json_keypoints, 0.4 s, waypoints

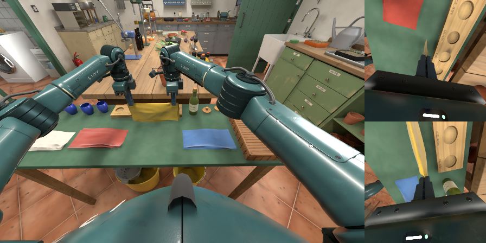R 592 41 947, 0 0 -100, 100 2 0, 3. L 590 247 947, 0 -1 -100, 100 1 0, 2. Base. Head 0 45. Camera 111 0 1296, 71 0 -71, 0 -100 0
{"right": {"points": [592.1, 41.0, 1066.7, 580.9, 40.5, 946.7, 603.4, 41.0, 946.7]}, "left": {"points": [590.2, 248.3, 1067.1, 601.5, 247.5, 947.1, 579.4, 247.2, 947.1]}, "base": [0.0, 0.0, 0.000], "head": [0.000, 0.785]}

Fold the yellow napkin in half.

{"right": {"points": [585.8, 42.4, 1050.7, 573.8, 41.2, 930.6, 598.9, 41.5, 930.7]}, "left": {"points": [582.7, 248.2, 1051.9, 595.6, 247.4, 931.9, 570.2, 247.1, 931.8]}, "base": [0.0, -0.1, 0.000], "head": [0.002, 0.783]}
